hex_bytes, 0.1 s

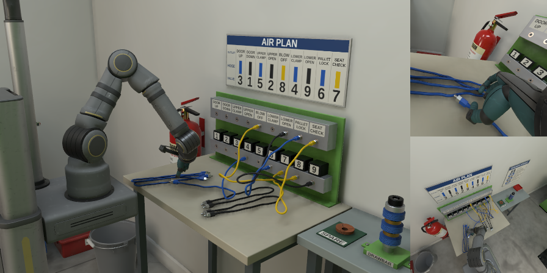R -92 539 1349, -28 95 14, 27 -6 96, 14, tips 14 21 91, 14 57 91, 5 37 62. Base. Camera 1426, 0 28 96, 100 0 0

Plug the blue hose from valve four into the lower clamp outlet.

8157F187176D8097F5D4E800800800800800800800800800800800800
